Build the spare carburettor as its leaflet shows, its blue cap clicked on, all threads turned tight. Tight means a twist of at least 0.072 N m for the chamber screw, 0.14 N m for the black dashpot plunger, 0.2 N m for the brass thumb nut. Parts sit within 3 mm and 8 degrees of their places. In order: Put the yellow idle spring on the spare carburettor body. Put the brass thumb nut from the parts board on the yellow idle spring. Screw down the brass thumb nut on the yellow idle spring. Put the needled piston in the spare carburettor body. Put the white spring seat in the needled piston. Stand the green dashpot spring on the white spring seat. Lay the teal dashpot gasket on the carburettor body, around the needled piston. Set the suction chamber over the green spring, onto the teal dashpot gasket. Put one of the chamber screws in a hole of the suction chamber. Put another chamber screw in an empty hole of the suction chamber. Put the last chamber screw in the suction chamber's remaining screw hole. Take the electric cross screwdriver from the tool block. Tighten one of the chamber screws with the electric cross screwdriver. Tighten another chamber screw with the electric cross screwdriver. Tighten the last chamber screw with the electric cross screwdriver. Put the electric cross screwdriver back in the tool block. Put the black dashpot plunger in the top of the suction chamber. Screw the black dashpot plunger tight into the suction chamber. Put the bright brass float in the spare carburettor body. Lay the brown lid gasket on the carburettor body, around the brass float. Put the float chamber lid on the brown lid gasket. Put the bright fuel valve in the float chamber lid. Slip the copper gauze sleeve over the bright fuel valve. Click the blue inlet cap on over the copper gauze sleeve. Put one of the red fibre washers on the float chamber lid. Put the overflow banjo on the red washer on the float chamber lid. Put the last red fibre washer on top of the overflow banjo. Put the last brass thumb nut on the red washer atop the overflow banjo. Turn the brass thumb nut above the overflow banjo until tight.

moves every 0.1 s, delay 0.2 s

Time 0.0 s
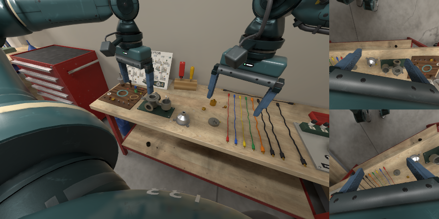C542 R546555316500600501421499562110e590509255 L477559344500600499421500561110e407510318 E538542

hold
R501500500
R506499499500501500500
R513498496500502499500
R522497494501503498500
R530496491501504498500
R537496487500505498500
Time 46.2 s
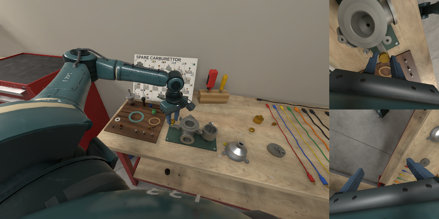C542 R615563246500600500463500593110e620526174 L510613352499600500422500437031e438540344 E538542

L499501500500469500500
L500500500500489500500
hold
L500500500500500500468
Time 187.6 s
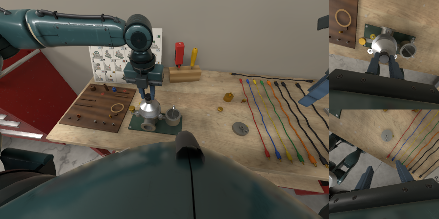C553 R592559303500600500579500561058e632523243 L485588328498600501597503476024e412527315 E508553

L499500501499550501510e499501500
L499500501500532501507
hold
hold
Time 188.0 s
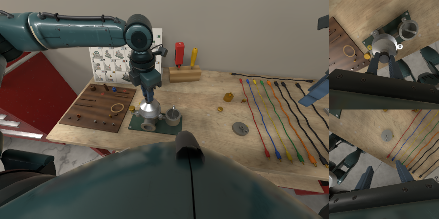C553 R592559303500600500579500561058e632523243 L485588328497600501552502414024e412528315 E508553

hold
hold
hold
hold
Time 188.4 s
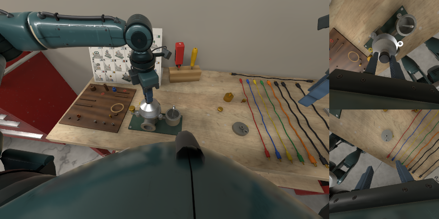C553 R592559303500600500579500561058e632523243 L485588328497600501542502409031e412528315 E508553

L500500500500478500500
L500500500501455500500
L500500500501446499500e500495499
L500500499501446499500
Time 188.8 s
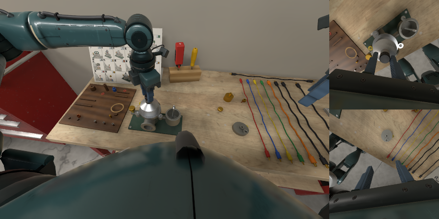C553 R592559303500600500579500561058e632523243 L485588328497600501562503422031e412528315 E508553

L500500500501446500500
L500500500501446500500
L500500500501446499500e500495499
L500500500502446499500
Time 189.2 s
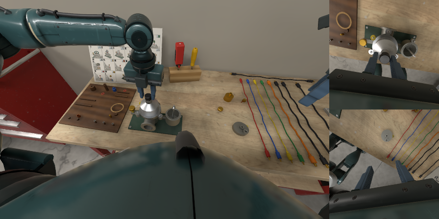C553 R592559303500600500579500561058e633523243 L485588328497600501600504491031e413527315 E508553

L500500500501446500500
L500500500501446500500e501496500
L500500500501446499500
L501500500501446499500
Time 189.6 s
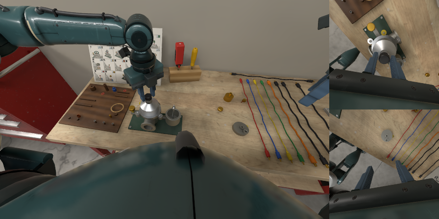C553 R592559303500600500579500561058e632523243 L485588328497600501575502566031e413525315 E508553

L500500500501446499500e501494499
L500500500501446500500
L500500499501446500500
L500500500501446499500e501495499
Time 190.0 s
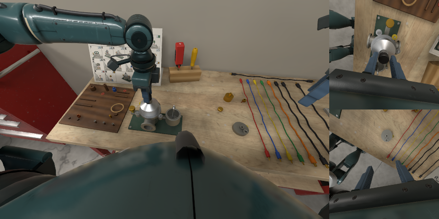C553 R592559303500600500579500561058e632523243 L485588328497600501503499600031e413523315 E508553

L500500500501447499500
L500500500501447499500
L500500500501446500500e503495500
L500500500501446500500
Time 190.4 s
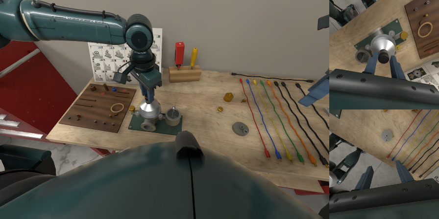C553 R592559303500600500579500561058e632523243 L485588328497600501430497571031e413521314 E508553

L500500500501446499500
L500500500501446499500e500493498
L500500500501446499500
L501499500501446500500
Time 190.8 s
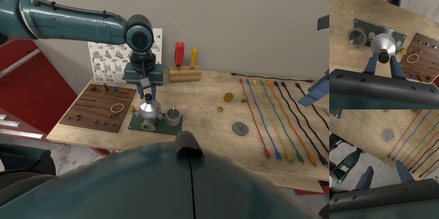C553 R592559303500600500579500561058e632523243 L485588328497600501400497498031e414520314 E508553

L500500500501446500500
L500500500501446499500e501492498
L500500500502446499500
L500500500501449500500
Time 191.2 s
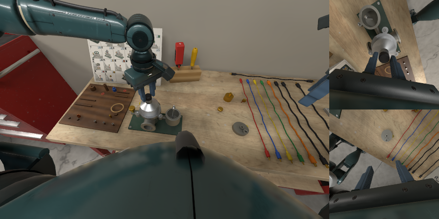C553 R592559303500600500579500561058e632523243 L485588328496600501433498426031e414517314 E508553

L500500500500468500500
L500500500
hold
L500500500501500500487
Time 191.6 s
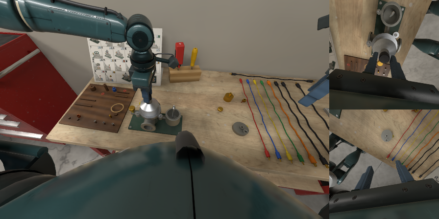C553 R592559303500600500579500561058e632523243 L485588328497600501485500401031e415515313 E508553

hold
L500500500
hold
L500500500499504500500
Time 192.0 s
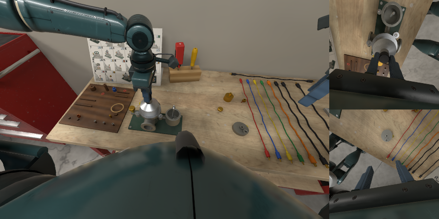C553 R592559303500600500579500561058e632523243 L485588328497600501485501401025e415515313 E508553

L500500500499523500492
L500500500499543500500e500504501
L500500500499552501500
L500500500499554501500
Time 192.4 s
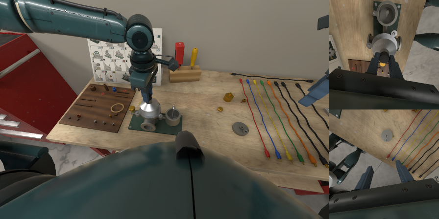C553 R592559303500600500579500561058e632523243 L485588328497600501463500407024e415516313 E508553

L500500500498554501500e499505501
L500500500498554502500
L499500500498553502500
L499500500498553502500e499503501
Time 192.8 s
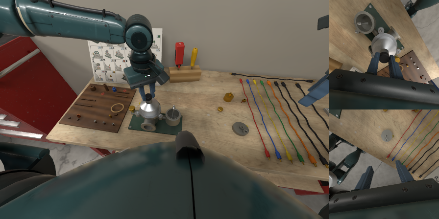C553 R592559303500600500579500561058e633523243 L485588328498600502407498463024e414518314 E508553

L499500500499554502500
L499500500499554502500
L499500500499554502500
L499500500499554502500e501502501
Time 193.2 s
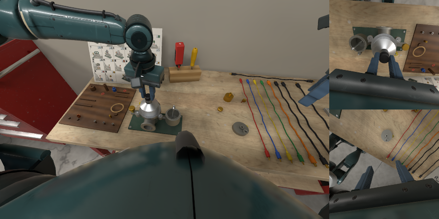C553 R592559303500600500579500561058e632523243 L485588328498600501409497542024e413520314 E508553

L498500500499554502500
L498500500499554502500
L498500500499554501500e501504501
L498500500499554501500
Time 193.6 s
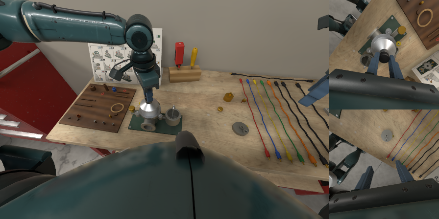C553 R592559303500600500579500561058e632523243 L485588328497600501468498595024e413522315 E508553

L498500500499554501500
L498500501499554502500e501503501
L498500501499554502500
L498500501499554502500e500500500
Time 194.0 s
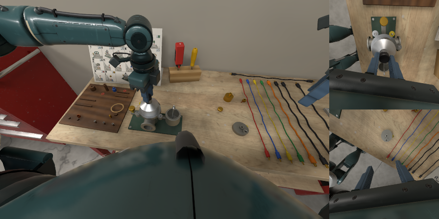C553 R592559303500600500579500561058e632523243 L485588328498600502547500588024e412525315 E508553

L498500501498554502500
L498500501499554502500
L498500501499554502500e501502501
L498500501499554502500
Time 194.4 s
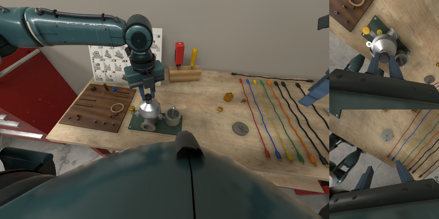C553 R592559303500600500579500561058e632523243 L485588328498600501596502527024e412526315 E508553

L498500501499554502500
L499500501499553502500e502501501
L499500501499553502500
L499500501500550501510
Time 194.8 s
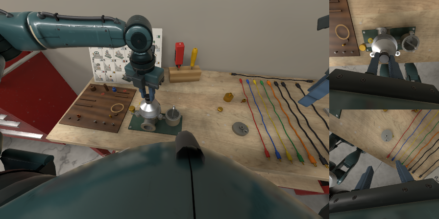C553 R592559303500600500579500561058e632523243 L485588328498600501586502448024e412528315 E508553

L499500501500532501507
hold
hold
L500500500500500500500
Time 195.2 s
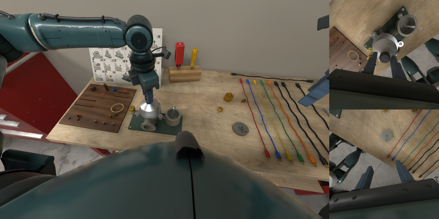C553 R592559303500600500579500561058e633523243 L485588328497600501543503410034e412529315 E508553

hold
hold
hold
hold
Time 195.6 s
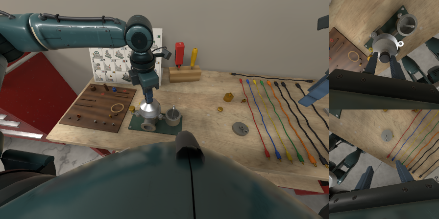C553 R592559303500600500579500561058e633523243 L485588328497600501543503410031e412529315 E508553

hold
L500500500500480500500e501497500
L500500500501459499500
L500500500501451499500e500495499
L500500500501451500500
L500500500501451500500
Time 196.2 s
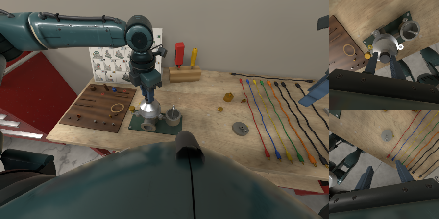C553 R592559303500600500579500561058e632523243 L485588328497600501568503426031e412528315 E508553

L500500500501450499500
L500500500501451499500e499496499
L500500500501451500500
L501500500501451500500
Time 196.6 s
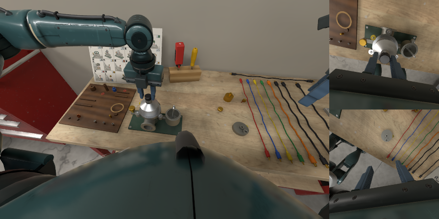C553 R592559303500600500579500561058e632523243 L485588328497600501600503492031e412527315 E508553

L500500500501451500500e502496500
L500500500501451499500
L500500500501451499500
L500500500501451500500e502496500
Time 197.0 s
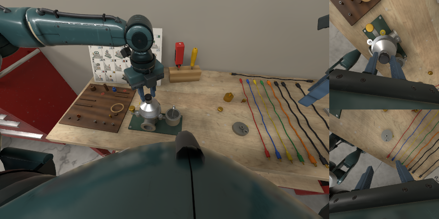C553 R592559303500600500579500561058e632523243 L485588328496600501579502561031e413525315 E508553

L500500500501450500500
L501500500501450499500
L500500500501451499500e500495499
L500500500501451500500
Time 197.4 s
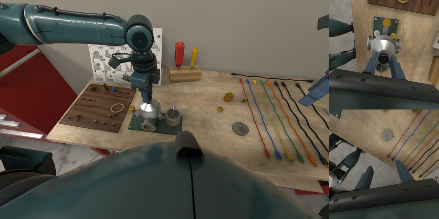C553 R592559303500600500579500561058e632523243 L485588328496600501517500599031e413524315 E508553

L500500500501454500500
L500500500501472500500
L500500500500490500500
hold
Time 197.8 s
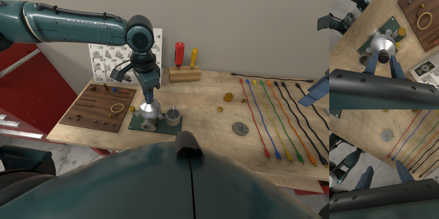C553 R592559303500600500579500561058e632523243 L485588328496600501447497585031e413522315 E508553

L500500500500500500487
hold
hold
hold
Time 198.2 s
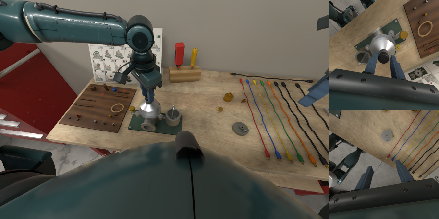C553 R592559303500600500579500561058e632523243 L485588328496600501440497580031e413522315 E508553

L499500501500504500500
L499500501500523500492e499499499
L499500501499543500500
L499500501499552501500
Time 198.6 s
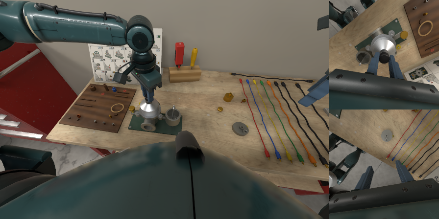C553 R592559303500600500579500561058e632523243 L485588328497600501442497581024e413523315 E508553

L499500501499554501500e500504501
L499500500499555501500
L499500500498555501500
L499500500498554501500e499502500
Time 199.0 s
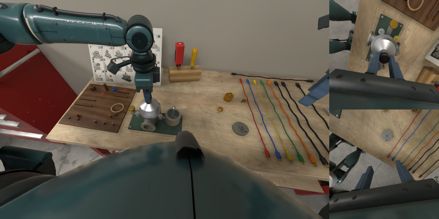C553 R592559303500600500579500561058e632523243 L485588328497600501509499600024e413524315 E508553

L499500500498554501500
L499500500499554502500
L499500500499554502500e501502501
L499500500498554502500
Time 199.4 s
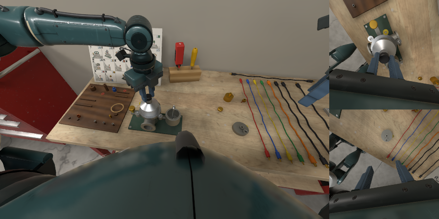C553 R592559303500600500579500561058e632523243 L485588328498600501579501562024e412525315 E508553

L499500500498555502500
L499500500499555501500e500501500
L498500500499552501490
L498500500499533501490
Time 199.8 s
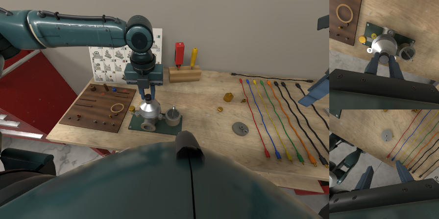C553 R592559303500600500579500561058e632523243 L485588328497600501599503486025e412527315 E508553

L498500500500513501490
hold
hold
hold
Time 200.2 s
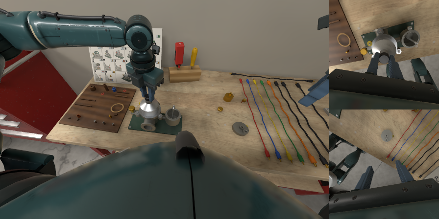C553 R592559303500600500579500561058e632523243 L485588328498600501580502441024e412528315 E508553

hold
L498500500500522501500
L498500500499540502500
L498500500499530502500
L498500501500512501500
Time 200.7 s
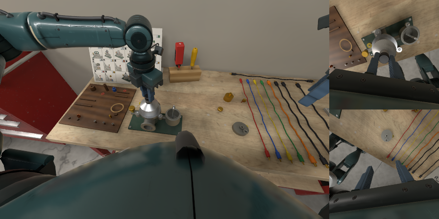C553 R592559303500600500579500561058e632523243 L485588328498600501566502425025e412528315 E508553

L499500501
hold
L499500501500501500510
L499500501500501500508
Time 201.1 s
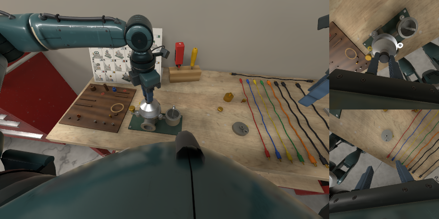C553 R592559303500600500579500561058e632523243 L485588328497600501552502414024e412529316 E508553

hold
hold
L500500500501496501500e501495500
L500500500501478500500
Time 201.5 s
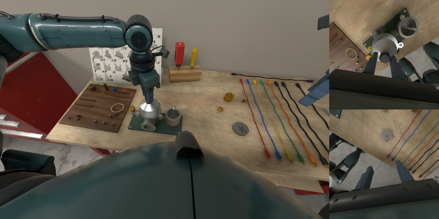C553 R592559303500600500579500561058e633523243 L485588328497600501551502414032e412529315 E508553

L501500500501459499500
L500500500501450499500e502498500
L500500500501448500500
L500500500501448500500e502495500
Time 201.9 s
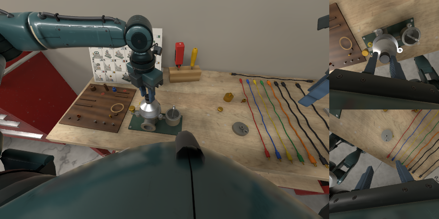C553 R592559303500600500579500561058e633523243 L485588328497600501581503442032e412528315 E508553

L500500500501451499500
L500500500501469499500
hold
hold
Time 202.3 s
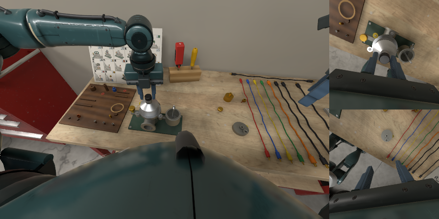C553 R592559303500600500579500561058e632523243 L485588328497600501599503511032e412526315 E508553

L500500500500500500486
hold
hold
hold
